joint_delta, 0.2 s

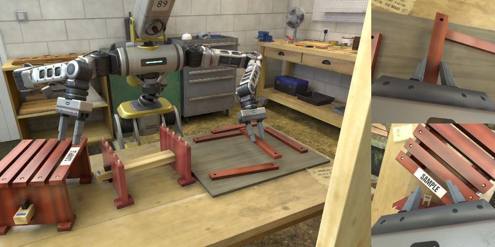R joints 83 68 -73 109 -113 100 92, 462 -389 213, 26 -31 -91, -83 -56 -5, 60. L joints 69 74 -88 117 -133 51 53, 479 310 80, 58 -5 -81, -9 -100 0, 33. Torso joints 324. Base. Camera 1318 -362 580, -85 36 -38, 39 92 -2

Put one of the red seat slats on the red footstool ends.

R499544495540449473433500 L525452518507547523432467 B500500500
